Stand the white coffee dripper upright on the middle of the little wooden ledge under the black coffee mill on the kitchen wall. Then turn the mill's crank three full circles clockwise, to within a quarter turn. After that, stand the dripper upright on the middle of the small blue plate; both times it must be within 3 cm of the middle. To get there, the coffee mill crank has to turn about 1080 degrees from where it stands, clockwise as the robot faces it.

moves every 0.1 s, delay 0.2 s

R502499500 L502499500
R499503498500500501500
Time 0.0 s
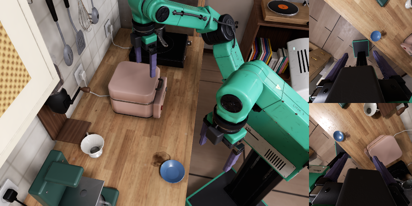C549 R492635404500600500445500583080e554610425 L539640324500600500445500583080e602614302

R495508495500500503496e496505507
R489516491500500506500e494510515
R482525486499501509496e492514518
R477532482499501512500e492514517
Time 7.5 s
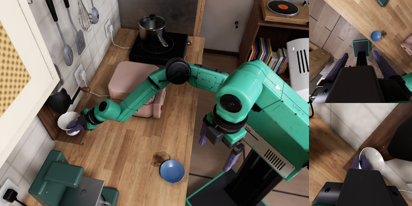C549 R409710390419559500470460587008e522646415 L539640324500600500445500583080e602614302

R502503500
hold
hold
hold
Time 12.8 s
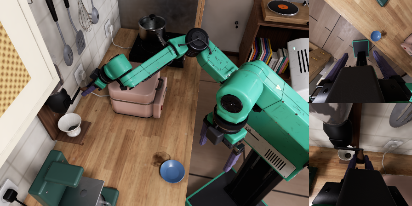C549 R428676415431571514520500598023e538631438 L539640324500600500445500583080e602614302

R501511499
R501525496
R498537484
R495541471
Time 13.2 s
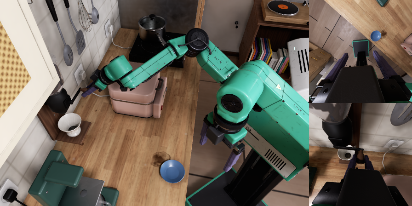C549 R428679415430570514520500598024e538632438 L540639324500600500445500583080e602614302

R492531456500500500508
R490517445500499500506
R490496439500498500508
R492479442500499500506e486505461
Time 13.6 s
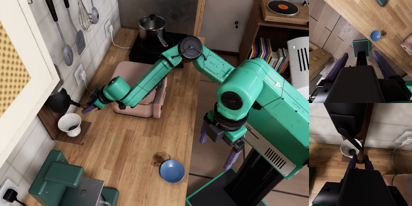C549 R424695400431571514520500598024e530634425 L539640325500600500445500583080e602614302

R495461453500500501508e491506470
R498452468500500501500e495502475
R501444484500499501505e500496483
R504443501
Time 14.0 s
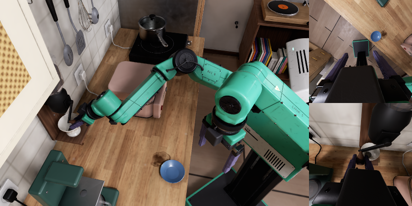C549 R420682380431571514520500598024e526635412 L539640324500600500445500583080e602614302

R507446520500500501508
R511452537501501502507
R514468554501501501500 L505498504
R515488565 L504498506
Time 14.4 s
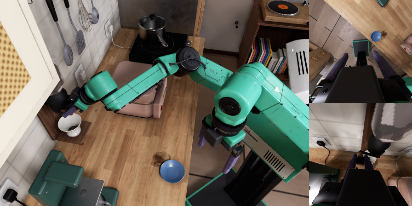C549 R421663382431571512518501598024e528632412 L539640323500600500445500583080e602614302

R513510565
R510527556
R507541540
R505550526
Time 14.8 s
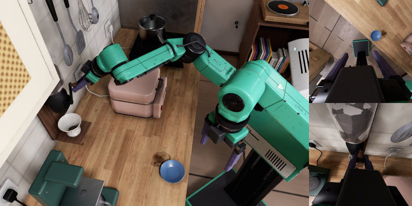C549 R427661409430570512519502598024e535634435 L540639325500600500445500584080e602614302

R502555509
R499557494501501499500 L500500500
R495550476
R493540461501500499505
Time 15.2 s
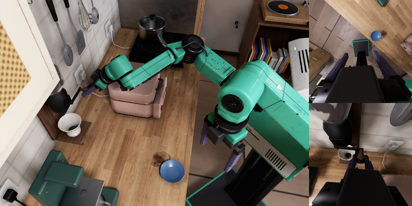C549 R428683414430570514520501598024e535643442 L540639325500600500445500583080e602614302

R490522447
R489504438
R490483439
R493468448
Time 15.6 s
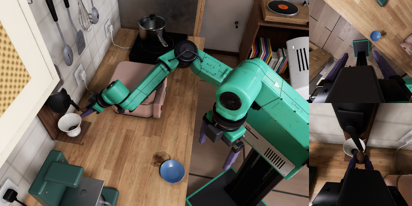C549 R424695399431571515521500598024e529641432 L539640325500600500445501583080e602614302

R497456464
R499447478
R503442496
R506441512
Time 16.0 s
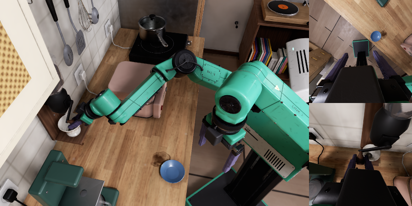C549 R420679379431572514520500598024e526635411 L539640324500600500445500583080e602614302

R510451531
R513461547
R515480561501501500508
R516501567502502498506
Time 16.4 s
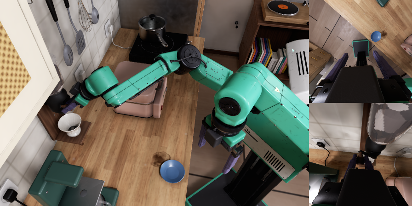C549 R421660385430570512518501598023e528630413 L539640323500600500445500583080e602614302

R514523560
R509536546501501499508 L499500500
R506549529501500499506
R503555515 L500500497
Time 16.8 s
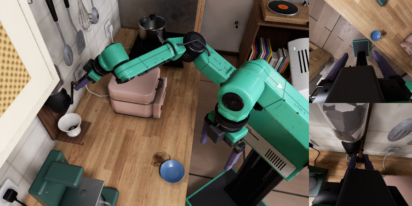C549 R428663412430570513519502598024e535635437 L540639325500600500445500583080e602614302

R500557498501500499508
R497555483501501498506e490510492
R494544466
R491531453500499499508
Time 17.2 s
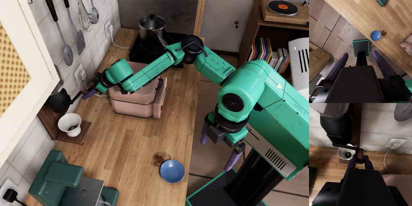C549 R428683414430570514520501598024e535643442 L540639325500600500445500583080e602614302

R490511444499498501506 L500501497
R490493442499498501508
R492473447500499501506
R496460457
